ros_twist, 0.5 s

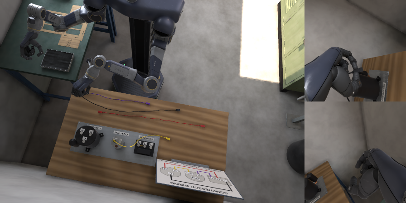R 500 -362 346, 51 57 -64, 74 -67 0, 13, tips 17 27 107, 18 67 108, 6 44 74, -10 40 66, -21 39 59. L 572 -93 219, 53 14 -83, -69 64 -34, 1, tips 18 -34 106, 22 -56 109, 7 -45 62, -10 -43 56, -22 -42 50. Base. Camera 823 381 1360, -31 -8 -95, -37 93 5

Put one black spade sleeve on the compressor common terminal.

right_twist: {linear: {x: 0.000, y: 0.000, z: 0.000}, angular: {x: 0.00, y: 0.00, z: 0.00}}
right_gripper: {position: 0.013}
right_thumb: {thumb_x: 0.000, thumb_y: 0.000, thumb_z: 0.000}
right_index: {index_x: 0.000, index_y: 0.000, index_z: 0.000}
right_middle: {middle_x: 0.000, middle_y: 0.000, middle_z: 0.000}
right_ring: {ring_x: 0.000, ring_y: 0.000, ring_z: 0.000}
right_little: {little_x: 0.000, little_y: 0.000, little_z: 0.000}
left_twist: {linear: {x: 0.173, y: 0.077, z: -0.003}, angular: {x: 0.44, y: -0.29, z: -0.44}}
left_gripper: {position: 0.000}
left_thumb: {thumb_x: 0.003, thumb_y: -0.012, thumb_z: -0.009}
left_index: {index_x: 0.004, index_y: 0.011, index_z: -0.010}
left_middle: {middle_x: 0.000, middle_y: 0.000, middle_z: 0.000}
left_ring: {ring_x: 0.000, ring_y: -0.002, ring_z: 0.000}
left_little: {little_x: 0.000, little_y: 0.000, little_z: 0.000}
cmd_vel: {linear: {x: 0.000, y: 0.000}, angular: {z: 0.000}}
